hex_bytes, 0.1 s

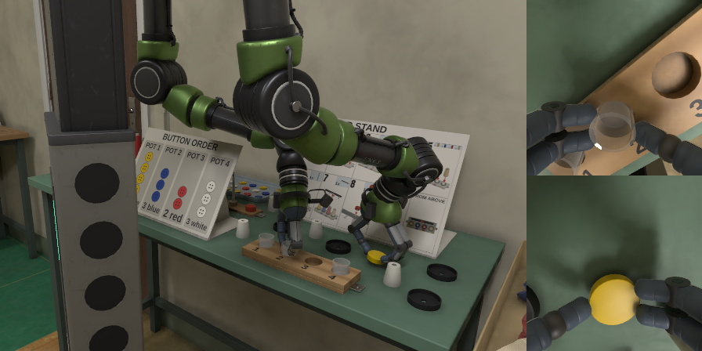R 260 414 841, 3 100 -3, 68 -4 -74, 33, tips 0 -26 128, 12 24 131, -12 24 130. L 70 404 844, -2 100 6, 12 6 -99, 27, tips 0 23 129, 12 -22 130, -12 -21 130. Base. Camera 429, 1 27 96, 100 -3 0

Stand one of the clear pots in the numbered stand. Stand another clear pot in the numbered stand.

76B87F7208007F8887DB58008008008008008008007F27FD800800800800800800E61800800800800800800800800800800800800
